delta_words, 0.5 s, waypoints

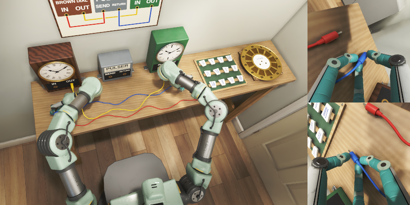R 313 973 592, 57 79 21, -75 61 -27, 17, tips 0 -29 146, 9 5 147, -9 5 147. L -318 971 383, -71 64 -28, -59 -77 -25, 16, tips 0 28 146, 8 -5 146, -9 -5 147. Base. Camera 995, 13 89 43, 99 -14 0

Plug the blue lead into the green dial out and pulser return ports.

R up 3 close 5t500508500i500500500m500500500 L right 1 up 3 tipaway 0 close 5t500492500i501500500m500500500 B500500500
